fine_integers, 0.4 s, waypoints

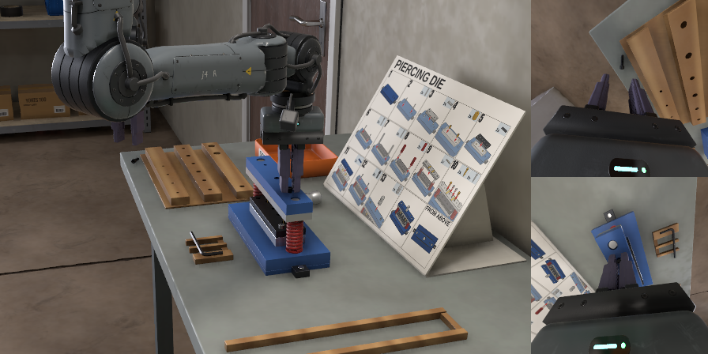R 337 -61 135, 0 0 -100, -98 20 0, 9. L 147 465 64, -1 0 -100, 75 -66 0, 36. Base. Camera -65 -1207 605, 28 89 -35, 96 -29 1
33656,-6073,13492,19901,-24292,-37,852,14695,46537,6352,-28660,-12861,102,3649,0,0,0

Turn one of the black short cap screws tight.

33661,-5987,13559,6986,-30614,-27,0,14737,46637,6446,-28653,-12857,101,3649,-54,1,0
